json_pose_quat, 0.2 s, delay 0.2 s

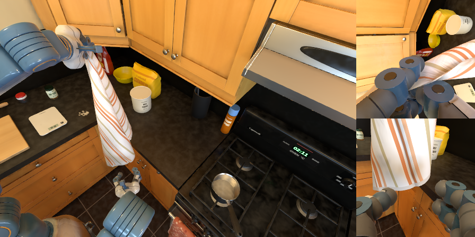R 439 87 1038, 57 80 -17, 82 -56 9, 47, tips 0 -36 116, 16 34 117, -15 34 118. L 496 257 1602, 66 62 -42, -25 -35 -90, 0, tips 0 -3 112, 24 2 114, -24 4 113. Camera 296 -293 1870, 53 41 -74, 67 -74 8
{"right": {"position": [0.439, 0.087, 1.038], "rotation": [0.269, -0.662, -0.383, -0.586], "gripper": 0.047, "thumb": [0.000, -0.036, 0.116], "index": [0.016, 0.034, 0.117], "middle": [-0.015, 0.034, 0.118]}, "left": {"position": [0.496, 0.257, 1.602], "rotation": [0.484, -0.787, 0.303, -0.234], "gripper": 0.000, "thumb": [0.000, -0.003, 0.112], "index": [0.024, 0.002, 0.114], "middle": [-0.024, 0.004, 0.113]}}

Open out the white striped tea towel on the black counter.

{"right": {"position": [0.415, 0.156, 0.971], "rotation": [0.268, -0.623, -0.474, -0.561], "gripper": 0.048, "middle": [-0.015, 0.035, 0.118]}, "left": {"position": [0.495, 0.257, 1.602], "thumb": [0.000, -0.014, 0.102], "index": [0.016, 0.011, 0.108], "middle": [-0.016, 0.011, 0.108]}}
